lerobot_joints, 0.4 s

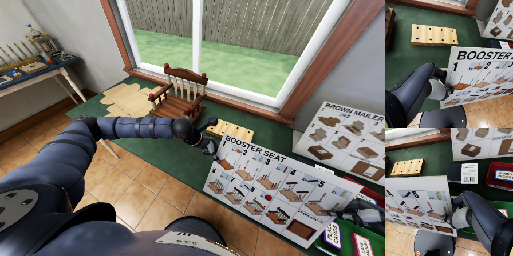R joints 107 120 -123 118 103 -54 34, 308 -405 174, -11 75 -66, 82 -31 -49, 0, tips 15 39 124, 24 53 125, 7 53 125, -10 41 58, -21 40 52. L joints 62 40 -83 119 64 -55 94, 401 -22 173, -44 -62 -65, -87 12 48, 0, tips 15 -40 124, 24 -54 125, 6 -54 125, -10 -42 56, -22 -42 51. Torso joints 727. Base. Head 14 49. Camera 126 19 675, 63 16 -76, 25 -97 0
{"right_j1.pos": 107.3, "right_j2.pos": 119.7, "right_j3.pos": -123.3, "right_j4.pos": 117.9, "right_j5.pos": 102.6, "right_j6.pos": -54.5, "right_j7.pos": 34.4, "right_grip.pos": 0, "right_thumb_x.pos": 15.2, "right_thumb_y.pos": 39.4, "right_thumb_z.pos": 123.9, "right_index_x.pos": 23.6, "right_index_y.pos": 53.1, "right_index_z.pos": 124.6, "right_middle_x.pos": 6.6, "right_middle_y.pos": 53.4, "right_middle_z.pos": 125.2, "right_ring_x.pos": -9.6, "right_ring_y.pos": 40.6, "right_ring_z.pos": 57.9, "right_little_x.pos": -21.4, "right_little_y.pos": 40.5, "right_little_z.pos": 52.4, "left_j1.pos": 62.3, "left_j2.pos": 39.8, "left_j3.pos": -82.6, "left_j4.pos": 118.6, "left_j5.pos": 63.6, "left_j6.pos": -54.6, "left_j7.pos": 93.9, "left_grip.pos": 0, "left_thumb_x.pos": 15.0, "left_thumb_y.pos": -40.1, "left_thumb_z.pos": 123.8, "left_index_x.pos": 23.6, "left_index_y.pos": -53.6, "left_index_z.pos": 125.2, "left_middle_x.pos": 5.9, "left_middle_y.pos": -54.0, "left_middle_z.pos": 125.1, "left_ring_x.pos": -10.2, "left_ring_y.pos": -42.0, "left_ring_z.pos": 56.1, "left_little_x.pos": -21.8, "left_little_y.pos": -41.9, "left_little_z.pos": 51.1, "t1.pos": 727.2, "forward.pos": 0.0, "left.pos": 0.0, "turn_left.pos": 0.0, "pan.pos": 14.4, "tilt.pos": 49.3}

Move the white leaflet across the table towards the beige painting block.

{"right_j1.pos": 106.4, "right_j2.pos": 120.3, "right_j3.pos": -118.9, "right_j4.pos": 119.2, "right_j5.pos": 103.6, "right_j6.pos": -57.5, "right_j7.pos": 35.8, "right_grip.pos": 0, "right_thumb_x.pos": 16.3, "right_thumb_y.pos": 49.1, "right_thumb_z.pos": 120.7, "right_index_x.pos": 22.8, "right_index_y.pos": 49.8, "right_index_z.pos": 123.3, "right_middle_x.pos": 6.3, "right_middle_y.pos": 47.7, "right_middle_z.pos": 123.0, "right_ring_x.pos": -10.6, "right_ring_y.pos": 41.6, "right_ring_z.pos": 56.9, "right_little_x.pos": -21.1, "right_little_y.pos": 40.7, "right_little_z.pos": 52.0, "left_j1.pos": 64.2, "left_j2.pos": 40.1, "left_j3.pos": -81.1, "left_j4.pos": 120.0, "left_j5.pos": 65.8, "left_j6.pos": -56.7, "left_j7.pos": 94.5, "left_grip.pos": 0, "left_thumb_x.pos": 16.1, "left_thumb_y.pos": -50.0, "left_thumb_z.pos": 120.2, "left_index_x.pos": 22.6, "left_index_y.pos": -48.8, "left_index_z.pos": 122.8, "left_middle_x.pos": 5.6, "left_middle_y.pos": -48.3, "left_middle_z.pos": 122.4, "left_ring_x.pos": -10.1, "left_ring_y.pos": -43.6, "left_ring_z.pos": 55.5, "left_little_x.pos": -21.4, "left_little_y.pos": -41.9, "left_little_z.pos": 51.0, "t1.pos": 727.3, "forward.pos": -0.1, "left.pos": 0.0, "turn_left.pos": 0.0, "pan.pos": 14.5, "tilt.pos": 49.3}
